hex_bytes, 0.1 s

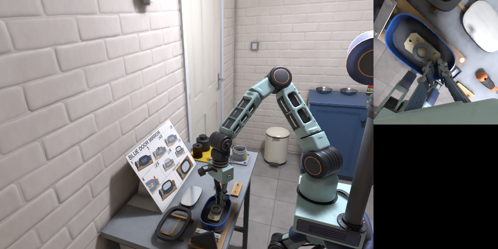R 101 732 862, 0 100 0, -54 0 84, 13. Base. Camera 1601, -2 40 92, 100 6 0

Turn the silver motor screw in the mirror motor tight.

80681B7FF8017FE53EE80800800800
